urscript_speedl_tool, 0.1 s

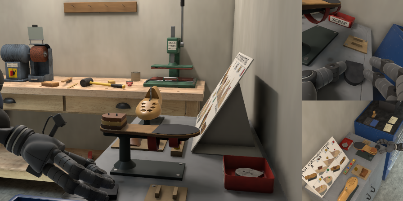R -97 294 611, 89 44 -9, 0 -21 -98, 41, tips 0 -25 175, 15 44 178, -15 34 180. Base. Camera 316, 0 19 98, 100 -1 0

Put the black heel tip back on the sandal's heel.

speedl(in_tool([0.000, 0.000, 0.000, 0.00, 0.00, 0.00]), a=5)
rq_move(210)
set_thumb([0.000, 0.000, 0.000])
set_index([0.000, 0.000, 0.000])
set_middle([0.000, 0.000, 0.000])
set_base([0.000, 0.000, 0.00])
